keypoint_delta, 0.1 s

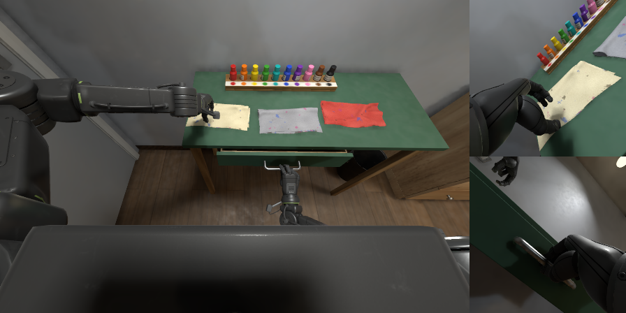R 193 635 282, 0 44 90, 1 -90 44, 0, tips 13 36 103, 20 44 105, 4 39 103, -9 35 48, -18 35 43. L -96 476 422, 1 100 9, -16 9 -98, 34, tips 13 -16 104, 20 -63 105, 5 -63 105, -8 -34 55, -18 -33 50. Base. Head 0 62. Camera 1352, 0 88 47, 100 0 0

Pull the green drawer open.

R499498468500501499500502499t504533478i494479489m499488492r500501499l500500500 L500500499500499506499500497t500500500i500500500m500500500r500500500l501500500 B500500500 E500500
